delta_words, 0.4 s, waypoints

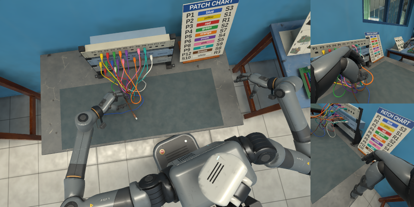R 482 972 298, -24 95 -18, -56 2 83, 96, tips 17 -13 122, 29 106 123, 6 107 125, -18 107 121. L -158 917 212, 67 73 12, -18 32 -93, 20, tips 17 -28 123, 25 -65 124, 6 -65 125, -13 -40 67. Base. Camera 1196, 0 98 21, 100 0 0

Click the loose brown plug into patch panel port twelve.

R down 1t500500500i500500500m500500500r500500500 L right 4 down 73 near 4 tipnear 1 cw 24 tipleft 7 open 1t500500500i500500500m500499500r500500500 B500500500
